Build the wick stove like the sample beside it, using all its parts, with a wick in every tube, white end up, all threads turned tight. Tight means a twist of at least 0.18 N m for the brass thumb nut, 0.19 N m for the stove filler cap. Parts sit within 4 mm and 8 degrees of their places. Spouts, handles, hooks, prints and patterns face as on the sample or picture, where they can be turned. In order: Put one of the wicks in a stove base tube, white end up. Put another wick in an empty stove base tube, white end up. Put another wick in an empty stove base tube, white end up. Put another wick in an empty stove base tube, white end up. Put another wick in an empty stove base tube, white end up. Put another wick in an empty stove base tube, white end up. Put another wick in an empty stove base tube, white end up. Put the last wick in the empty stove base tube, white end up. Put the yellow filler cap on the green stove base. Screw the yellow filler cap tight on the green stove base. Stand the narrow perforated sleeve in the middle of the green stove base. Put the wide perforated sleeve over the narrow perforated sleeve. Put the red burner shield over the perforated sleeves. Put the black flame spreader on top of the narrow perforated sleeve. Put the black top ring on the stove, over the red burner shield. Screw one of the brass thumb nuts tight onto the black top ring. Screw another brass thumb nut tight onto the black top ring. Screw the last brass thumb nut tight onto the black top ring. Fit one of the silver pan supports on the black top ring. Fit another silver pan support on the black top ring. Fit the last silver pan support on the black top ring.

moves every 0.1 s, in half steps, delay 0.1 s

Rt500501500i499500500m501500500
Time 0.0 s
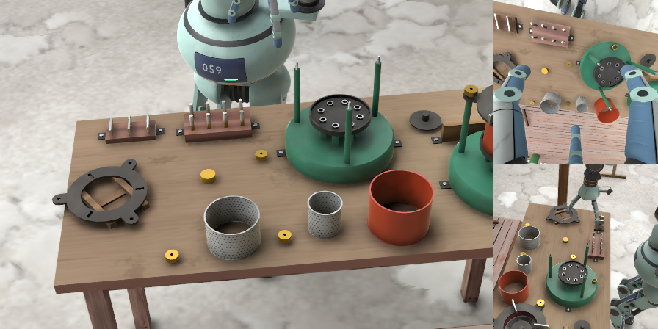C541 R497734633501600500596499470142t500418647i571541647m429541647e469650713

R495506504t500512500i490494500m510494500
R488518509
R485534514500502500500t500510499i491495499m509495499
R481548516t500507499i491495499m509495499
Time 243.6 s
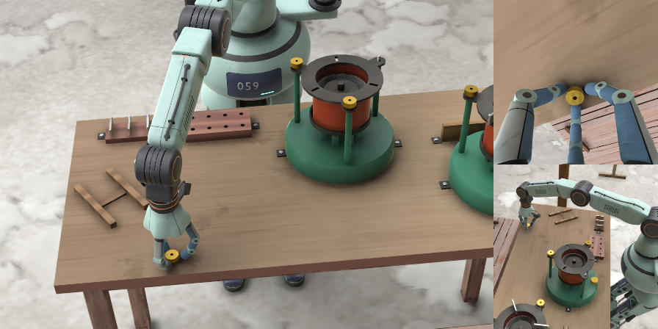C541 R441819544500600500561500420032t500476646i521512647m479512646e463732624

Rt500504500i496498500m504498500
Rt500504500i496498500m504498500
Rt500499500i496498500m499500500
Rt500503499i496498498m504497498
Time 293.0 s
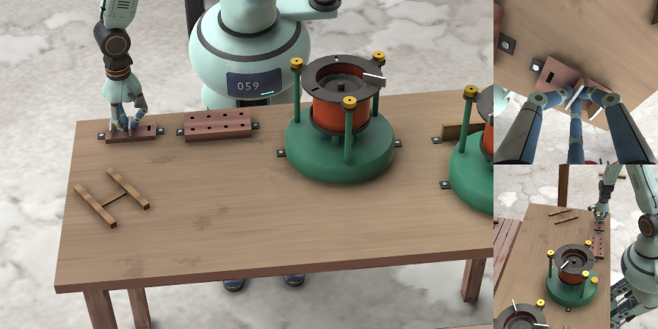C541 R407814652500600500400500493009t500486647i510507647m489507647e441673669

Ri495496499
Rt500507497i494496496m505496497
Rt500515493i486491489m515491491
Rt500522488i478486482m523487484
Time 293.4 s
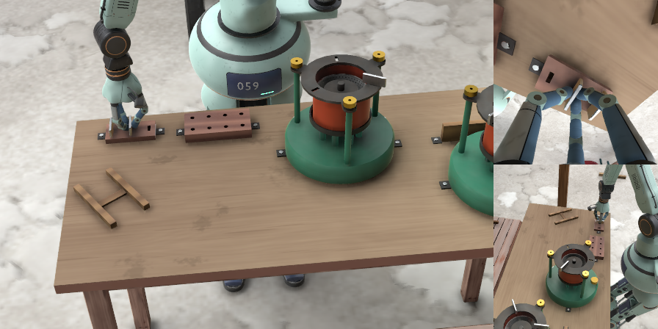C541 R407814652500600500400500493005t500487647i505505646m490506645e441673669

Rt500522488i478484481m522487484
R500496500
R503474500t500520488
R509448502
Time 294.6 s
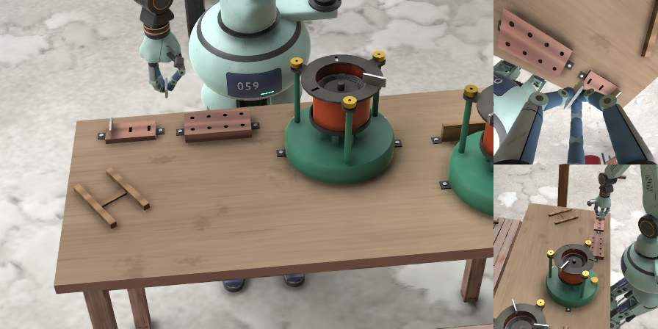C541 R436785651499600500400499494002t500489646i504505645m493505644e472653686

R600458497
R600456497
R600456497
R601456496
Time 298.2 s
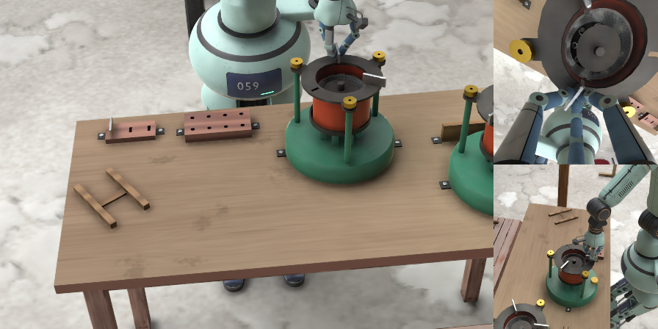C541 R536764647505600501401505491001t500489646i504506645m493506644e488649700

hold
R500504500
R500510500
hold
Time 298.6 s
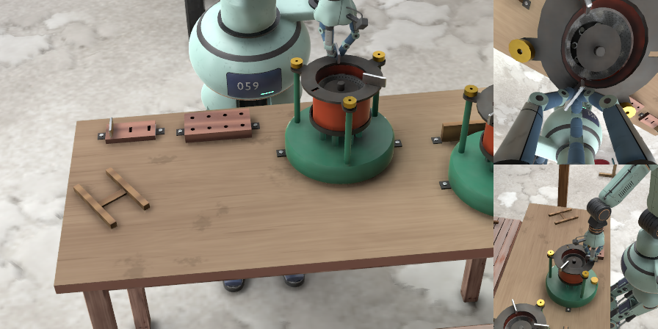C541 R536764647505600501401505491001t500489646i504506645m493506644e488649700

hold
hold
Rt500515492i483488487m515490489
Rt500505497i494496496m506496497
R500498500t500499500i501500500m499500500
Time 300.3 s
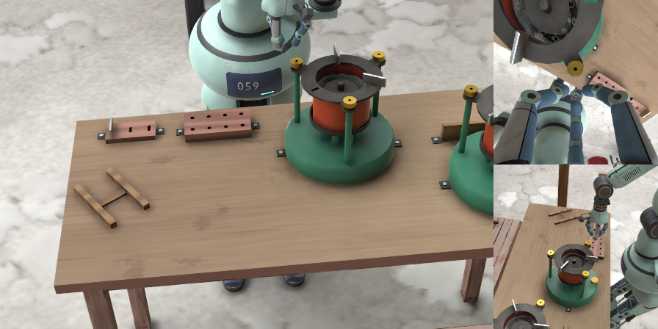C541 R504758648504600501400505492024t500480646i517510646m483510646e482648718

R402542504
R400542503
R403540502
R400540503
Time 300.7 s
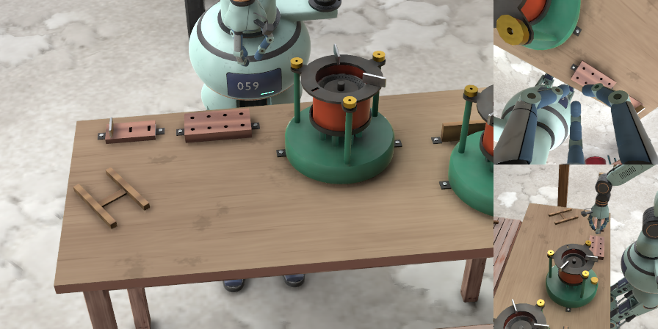C541 R482767649504600501400504492024t500480646i517510646m483510646e487647714

R400540503
R400542503499500504500
R400542503
R400540503
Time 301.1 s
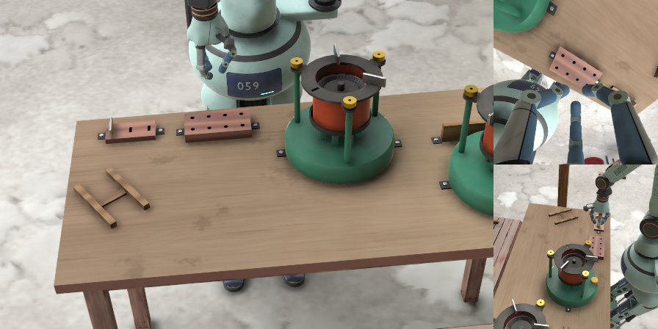C541 R460775650503600501400503492024t500480646i517510646m483510646e486648702

R400540503
R399542501
R399542501
R400540503499502504500
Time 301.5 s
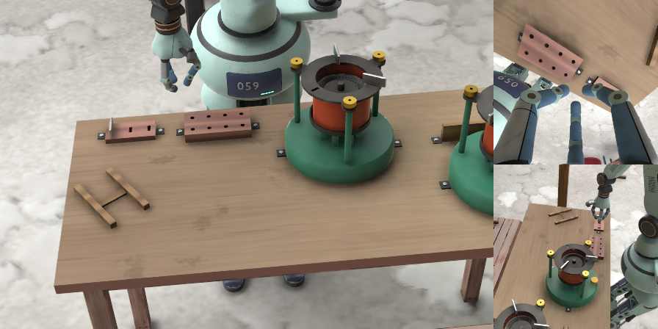C541 R438784650503600501400503492024t500480646i517510646m483510646e474652688

R400542503
R402542501
R402544501
R403550502
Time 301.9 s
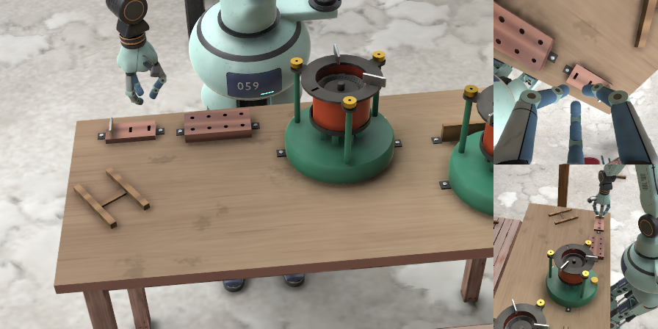C541 R417792651502600500400502493024t500480646i517510646m483510646e459659679

R410556503
R429562501
R454564501
R477558500499500504500
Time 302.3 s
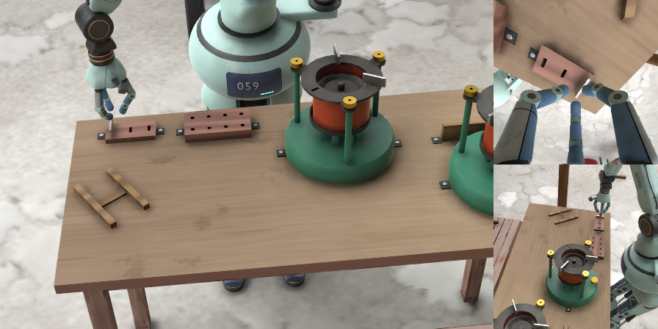C541 R398804651502600500400502493024t500480646i517510646m483510646e442670673

R493546500
R500526500499500502500
hold
hold
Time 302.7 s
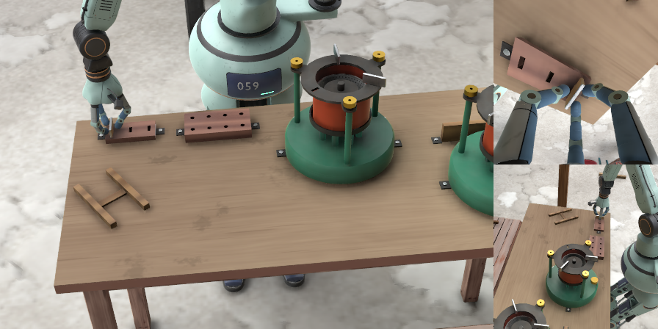C541 R395814651500600500400500493024t500480646i517510646m483510646e436676669

hold
Rt500504500i496497500m504498500
hold
R500502500t500504500i496497500m504498500
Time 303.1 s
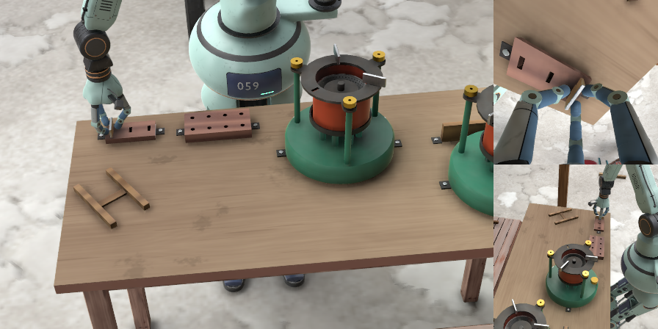C541 R395814651500600500400500493020t500482646i515509647m484509646e436676669

Rt500504500i496498500m504498500
Rt500504500i496498500m504498500
Rt500504500i495498500m504497500
Rt500499500i498498500m504497500
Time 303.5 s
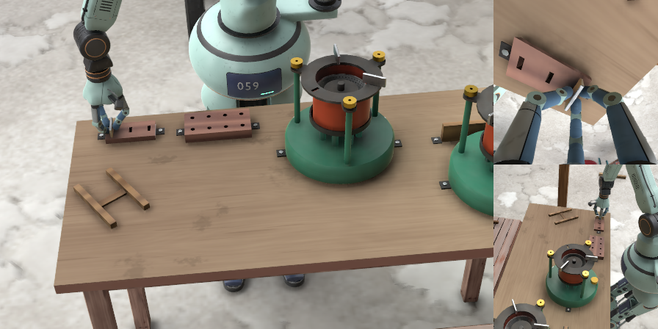C541 R395814651500600500400500493010t500486647i511507647m489507647e435676669

Rt500499500i500500499m505497500
Rt500504498i495496497m504497497
Rt500514494i485491491m512492491
Rt500521489i477486484m520487484
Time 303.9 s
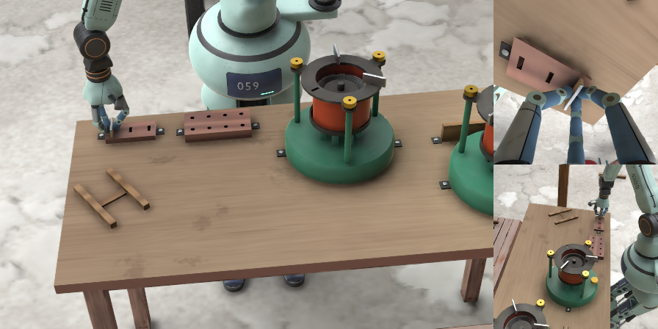C541 R395814651500600500400500493005t500486647i508505646m493505646e435676669

Rt500522487i478485482m521486483
R503486500500496500500i480485483
R504460498500490500500i478486482m522486482
R515440496500482500500t500520488
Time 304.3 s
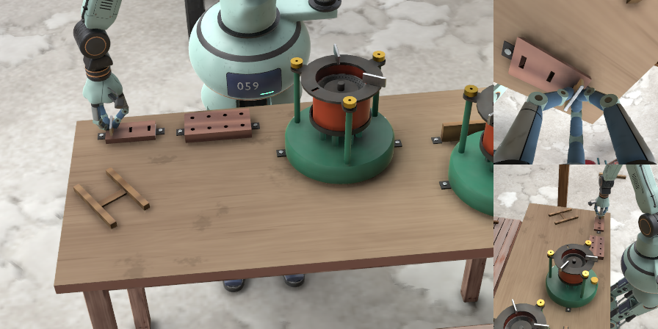C541 R395812651500600500400500491001t500488646i505505645m494505645e436675670

R533428492500472500500
R551430489500464500500
R564438485501462498500
R572448481501464498500
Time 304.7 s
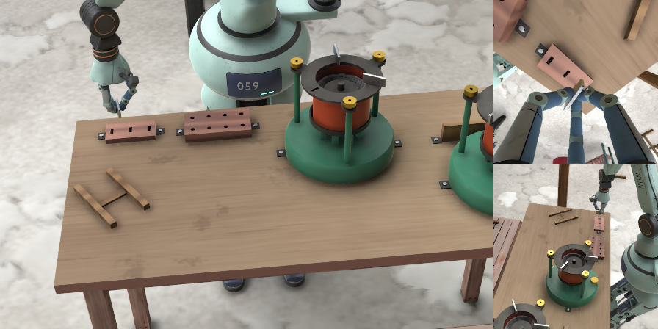C541 R404797649499600500405499469001t500488646i505505645m494505645e447665675

R577456481500464500500
R581460479500462500500
R581464479501464498500
R581466479501464498500
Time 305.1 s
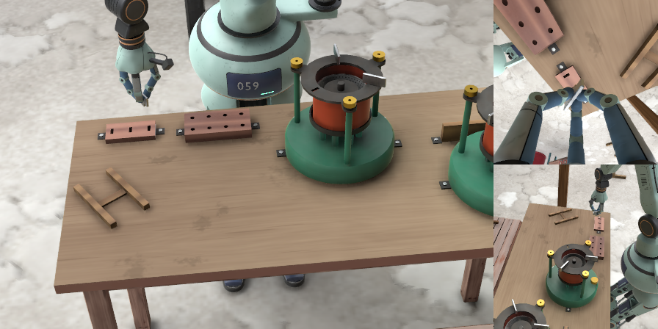C541 R421787645499600500418499443001t500488646i505505645m494505645e462658679

R583468480500464497500
R583466480500464497500
R583466480501464498500
R584466478501464498500
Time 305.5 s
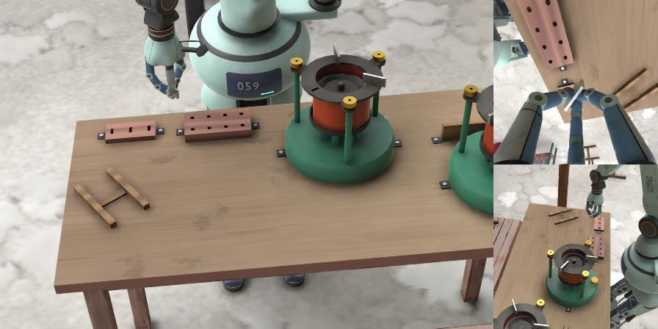C541 R439780640499600500436500423001t500488646i505505645m494505645e474653685

R581468479498464499500
R581466479498462499500
R581466479500464497500
R582468477501464498500
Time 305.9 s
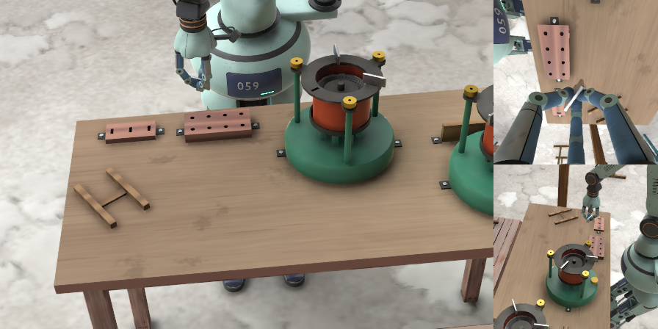C541 R458772635499600500460500408001t500488646i505505645m494505645e482650693

R584466475501462498500
R582466477500464497500
R584466478500464497500
R582466477500464497500
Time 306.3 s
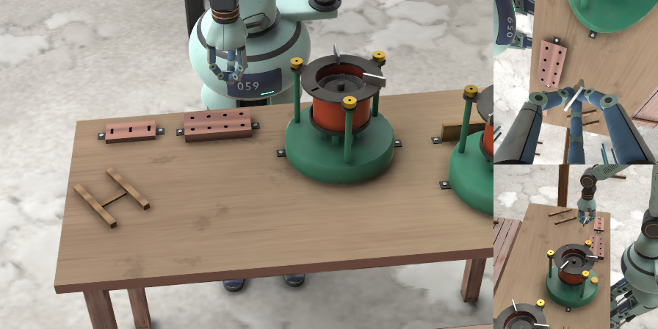C541 R476765630499600500487500401001t500489646i505505645m494505645e485649698

R582466477500464497500
R582468477500464500500
R584466475500462500500
R584468475500462497500
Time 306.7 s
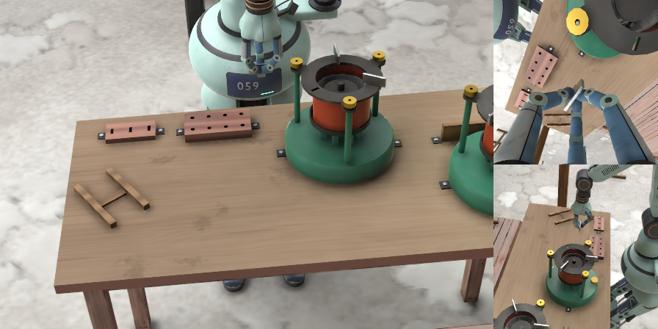C541 R495758626499600500516500401001t500489646i505505645m494505645e486649700

R582470477500464497500
R584476478501464498500
R585484477501464498500
R573502480500468497500
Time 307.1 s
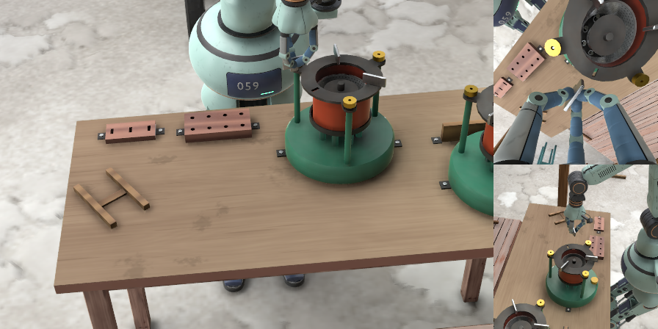C541 R513752621499600500543500410001t500489646i505505645m494505645e488650696

R547528488500478497500
R521534496500488500500
R507520498500494500500
hold
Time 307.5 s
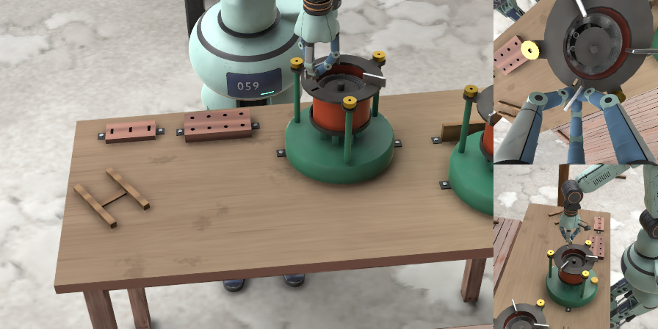C541 R522756618499600500556501417001t500489646i505505645m494505645e492652689

hold
hold
R498520499508498493500
R497538498517498488500
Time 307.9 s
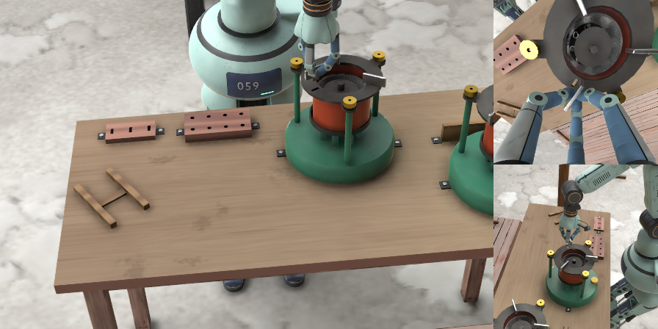C541 R522757618501600501556500417001t500489646i505505645m494505645e492652688

R498532496512498491500
R500514497
R501504498500500500500
R502502497
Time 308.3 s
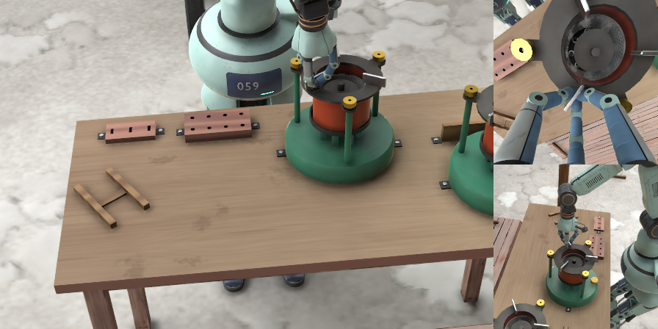C541 R522763618506600508557503418001t500489646i505505645m494505645e493654683

R498502496499500502500
R497502498498500503500
R500502503494500508500
R504504505490500513500
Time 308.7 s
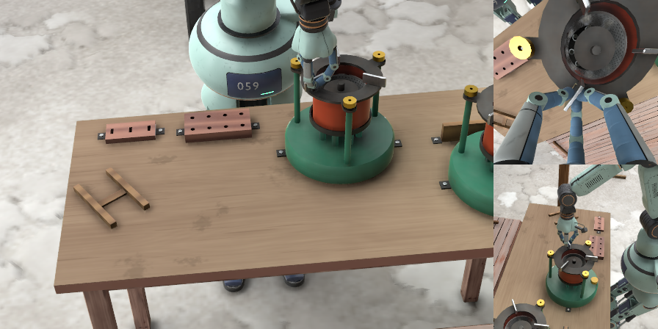C541 R522763617504600506557503418001t500489646i505505645m494505645e494654682

hold
R502500501
hold
hold
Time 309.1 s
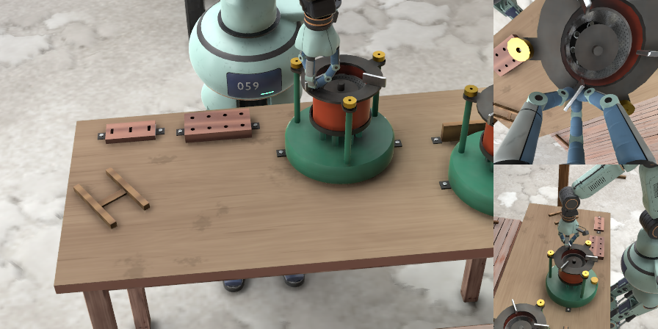C541 R522764618499600503557503418001t500489646i505505645m494505645e494653683

R502504501
R502510501
R500508500
hold
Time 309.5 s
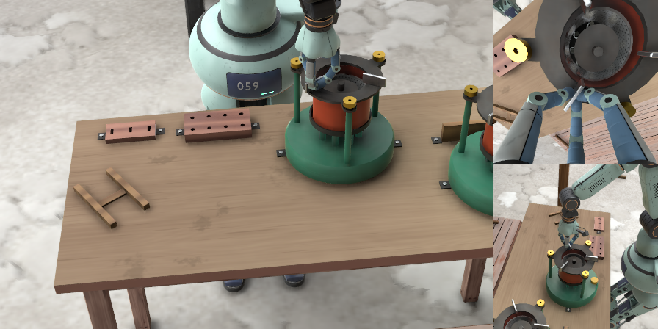C541 R522765618499600503557503418001t500489646i505505645m494505645e494654683

hold
Rt500515491i483489487m517489487
R500498500t500505497i494496496m506496496
Rt500499500i501500500m499500500
R500494500t500497500i503502500m497502500
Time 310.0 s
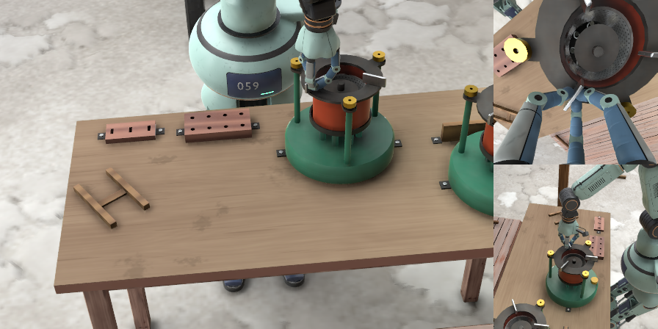C541 R522765618499600503557503418003t500487646i505505645m493505645e494654683

R500480500t500496500i504502500m496502500
R500462500t500483500i516508501m485508501
R500442500t500476500i524512501m477512501
R498428503t500482500i521510501
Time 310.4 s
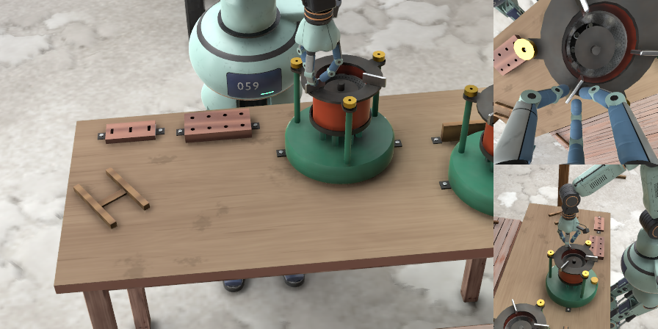C541 R522759618499600503557503418025t500475647i515510646m484510646e494653685

R495422514
R490424527m494503500
R481444548
R475464564i501501500
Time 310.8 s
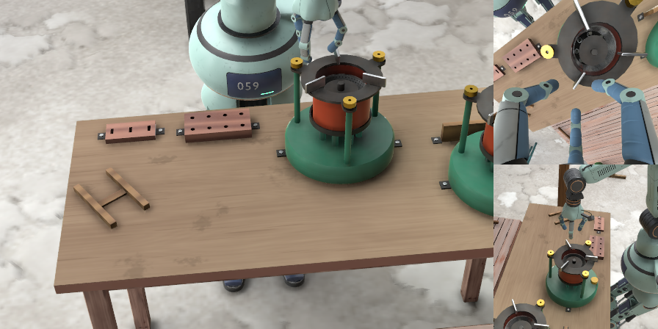C541 R521742622499600502557502418058t500462647i532518646m468519646e490650694

R475482559
R482494547502500501500
R491500526
hold
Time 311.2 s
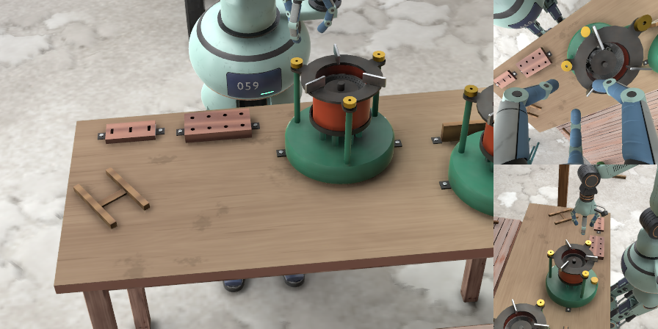C541 R516739634499600502557503418060t500462647i532519646m467519646e484648707

hold
hold
hold
hold
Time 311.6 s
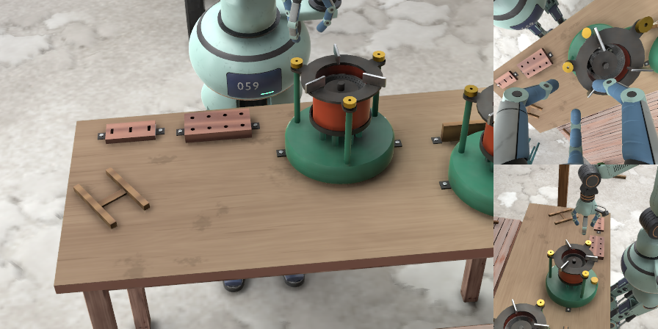C541 R516739634499600503557503418060t500462647i532519646m467519646e484648708

hold
hold
hold
hold
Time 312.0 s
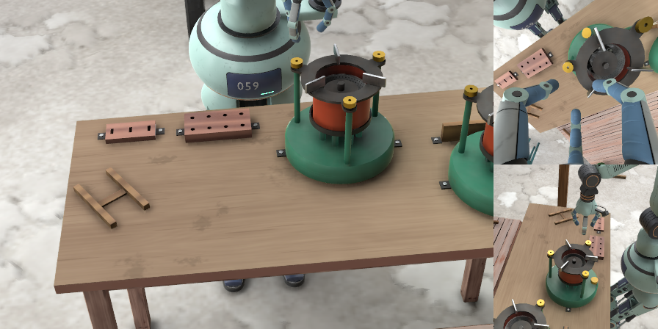C541 R516739634499600503557503418060t500462647i532519646m467519646e484648708

hold
hold
hold
hold
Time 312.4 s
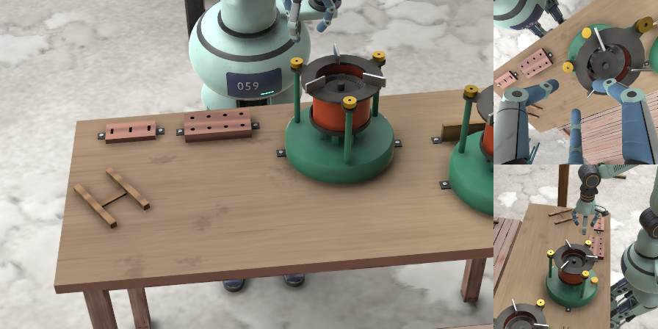C541 R516739634499600503557503418060t500462647i532519646m467519646e484648708

done
